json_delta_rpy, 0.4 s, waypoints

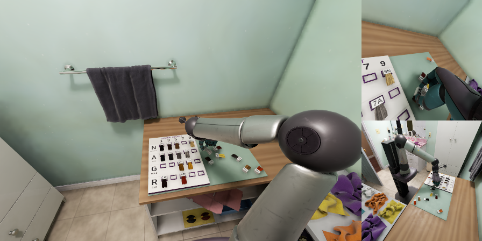R 517 -17 87, 0 1 -100, 61 -79 -1, 8, tips 15 31 124, 16 63 125, 7 44 63, -10 42 56, -22 41 51. Base. Camera 28 147 639, 79 -6 -61, -7 -100 0

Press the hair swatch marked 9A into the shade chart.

{"arm": {"position": {"x": 27.4, "y": 45.8, "z": -14.3}, "rotation": {"roll": -0.6, "pitch": -0.1, "yaw": -30.3}, "grip": 0.00, "thumb": {"thumb_x": 1.7, "thumb_y": 15.7, "thumb_z": -4.5}, "index": {"index_x": 2.2, "index_y": -15.0, "index_z": -4.9}, "middle": {"middle_x": 0.0, "middle_y": -0.5, "middle_z": 0.6}, "ring": {"ring_x": -0.1, "ring_y": 0.5, "ring_z": -0.5}, "little": {"little_x": 0.4, "little_y": 0.0, "little_z": -0.1}}, "base": {"forward": 0.0, "left": 0.1, "turn_left": 0.0}}
